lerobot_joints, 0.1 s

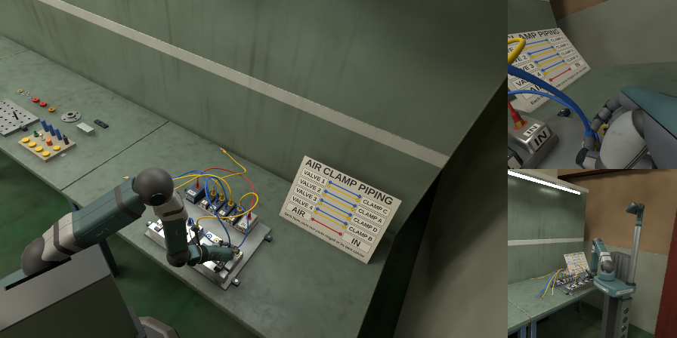R joints 103 53 127 -63 66, -25 -529 73, 40 -70 -59, -86 -50 1, 2, tips 19 33 107, 19 56 108, 7 45 64. Torso joints 700. Base. Camera -568 -117 1156, 54 -48 -70, -59 -80 9
{"j1.pos": 103.1, "j2.pos": 53.2, "j3.pos": 127.3, "j4.pos": -63.0, "j5.pos": 65.7, "grip.pos": 2, "thumb_x.pos": 18.5, "thumb_y.pos": 33.4, "thumb_z.pos": 106.7, "index_x.pos": 18.7, "index_y.pos": 56.5, "index_z.pos": 108.3, "middle_x.pos": 6.8, "middle_y.pos": 44.8, "middle_z.pos": 63.6, "t1.pos": 700.2, "forward.pos": 0.0, "left.pos": 0.0, "turn_left.pos": 0.0}

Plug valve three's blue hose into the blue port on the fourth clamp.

{"j1.pos": 103.1, "j2.pos": 56.6, "j3.pos": 126.2, "j4.pos": -68.6, "j5.pos": 61.7, "grip.pos": 0, "thumb_x.pos": 20.7, "thumb_y.pos": 54.6, "thumb_z.pos": 93.4, "index_x.pos": 23.4, "index_y.pos": 35.9, "index_z.pos": 94.3, "middle_x.pos": 6.8, "middle_y.pos": 44.9, "middle_z.pos": 63.5, "t1.pos": 699.8, "forward.pos": -0.1, "left.pos": 0.0, "turn_left.pos": 0.0}
